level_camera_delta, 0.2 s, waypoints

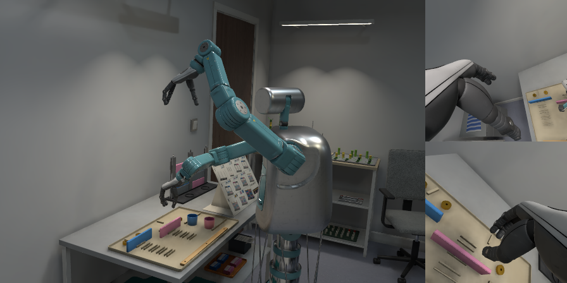R -180 618 1667, -1 100 1, -89 -1 45, 30, tips 15 24 125, 22 70 126, 4 69 125. L -117 125 1475, 0 100 0, 100 0 -7, 96, tips 15 12 123, 21 -106 124, 4 -106 125. Base. Camera 750, 1 18 98, 100 -4 0

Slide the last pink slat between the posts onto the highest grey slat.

R508533483500501499499t500500500i500500500m500500500 L500500500 B500500500
